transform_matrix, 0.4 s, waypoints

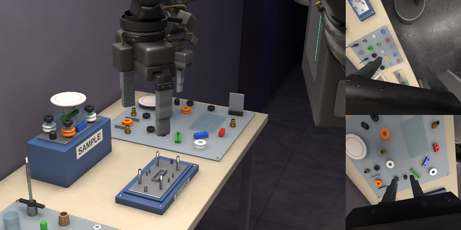R 488 -417 147, -1 0 -100, -91 41 1, 34. L 419 360 400, 0 0 -100, -61 79 0, 110. Camera 267 1093 728, 13 -90 -41, -99 -15 1
right matrix: -0.407 -0.914 -0.007 0.488 -0.914 0.407 0.001 -0.417 0.002 0.007 -1.000 0.147; gripper: 0.034
left matrix: -0.791 -0.611 0.001 0.419 -0.611 0.791 -0.004 0.360 0.002 -0.003 -1.000 0.400; gripper: 0.110

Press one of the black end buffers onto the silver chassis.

right matrix: -0.401 -0.916 0.000 0.502 -0.916 0.401 -0.001 -0.404 0.001 -0.001 -1.000 0.149
left matrix: -0.791 -0.612 0.000 0.419 -0.612 0.791 -0.004 0.359 0.002 -0.003 -1.000 0.400
